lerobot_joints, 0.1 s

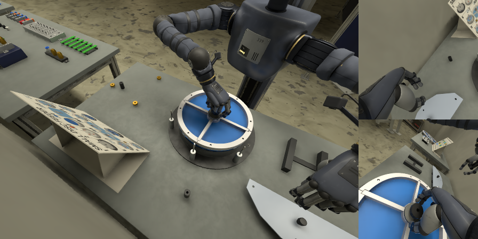R joints 90 17 -86 99 104 -60 -23, 419 100 134, -1 -1 -100, -20 98 -1, 51, tips 15 14 124, 23 80 125, 7 80 125, -10 40 66, -22 39 59. L joints 117 81 -97 101 85 -74 20, 520 450 243, 0 0 -100, -100 -1 0, 24, tips 15 -27 125, 24 -66 126, 6 -66 125, -10 -40 66, -22 -39 60. Torso joints 606. Base. Camera 812 346 641, -38 -47 -80, -79 61 1
{"right_j1.pos": 90.1, "right_j2.pos": 16.8, "right_j3.pos": -86.0, "right_j4.pos": 98.6, "right_j5.pos": 104.3, "right_j6.pos": -59.8, "right_j7.pos": -22.6, "right_grip.pos": 53, "right_thumb_x.pos": 14.9, "right_thumb_y.pos": 13.7, "right_thumb_z.pos": 124.4, "right_index_x.pos": 23.3, "right_index_y.pos": 79.9, "right_index_z.pos": 125.5, "right_middle_x.pos": 6.7, "right_middle_y.pos": 80.0, "right_middle_z.pos": 124.9, "right_ring_x.pos": -9.9, "right_ring_y.pos": 40.3, "right_ring_z.pos": 66.0, "right_little_x.pos": -21.6, "right_little_y.pos": 39.2, "right_little_z.pos": 59.2, "left_j1.pos": 117.3, "left_j2.pos": 81.1, "left_j3.pos": -97.2, "left_j4.pos": 100.5, "left_j5.pos": 84.9, "left_j6.pos": -73.8, "left_j7.pos": 20.5, "left_grip.pos": 25, "left_thumb_x.pos": 15.0, "left_thumb_y.pos": -27.3, "left_thumb_z.pos": 124.5, "left_index_x.pos": 24.0, "left_index_y.pos": -65.6, "left_index_z.pos": 125.6, "left_middle_x.pos": 6.0, "left_middle_y.pos": -66.4, "left_middle_z.pos": 125.3, "left_ring_x.pos": -10.0, "left_ring_y.pos": -40.0, "left_ring_z.pos": 65.5, "left_little_x.pos": -21.6, "left_little_y.pos": -39.3, "left_little_z.pos": 59.5, "t1.pos": 605.8, "forward.pos": 0.0, "left.pos": 0.0, "turn_left.pos": 0.0}

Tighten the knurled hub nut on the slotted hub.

{"right_j1.pos": 86.5, "right_j2.pos": 10.4, "right_j3.pos": -81.4, "right_j4.pos": 86.7, "right_j5.pos": 114.7, "right_j6.pos": -74.8, "right_j7.pos": -52.4, "right_grip.pos": 53, "right_thumb_x.pos": 15.4, "right_thumb_y.pos": 14.2, "right_thumb_z.pos": 124.4, "right_index_x.pos": 23.3, "right_index_y.pos": 79.9, "right_index_z.pos": 125.5, "right_middle_x.pos": 6.7, "right_middle_y.pos": 80.1, "right_middle_z.pos": 124.9, "right_ring_x.pos": -9.9, "right_ring_y.pos": 40.3, "right_ring_z.pos": 66.1, "right_little_x.pos": -21.6, "right_little_y.pos": 39.5, "right_little_z.pos": 58.4, "left_j1.pos": 117.2, "left_j2.pos": 81.2, "left_j3.pos": -97.2, "left_j4.pos": 100.5, "left_j5.pos": 85.0, "left_j6.pos": -73.6, "left_j7.pos": 20.4, "left_grip.pos": 25, "left_thumb_x.pos": 15.2, "left_thumb_y.pos": -27.0, "left_thumb_z.pos": 124.5, "left_index_x.pos": 24.0, "left_index_y.pos": -65.7, "left_index_z.pos": 125.6, "left_middle_x.pos": 6.0, "left_middle_y.pos": -66.5, "left_middle_z.pos": 125.3, "left_ring_x.pos": -10.0, "left_ring_y.pos": -40.1, "left_ring_z.pos": 65.7, "left_little_x.pos": -21.5, "left_little_y.pos": -38.8, "left_little_z.pos": 59.6, "t1.pos": 605.9, "forward.pos": 0.0, "left.pos": 0.0, "turn_left.pos": 0.0}
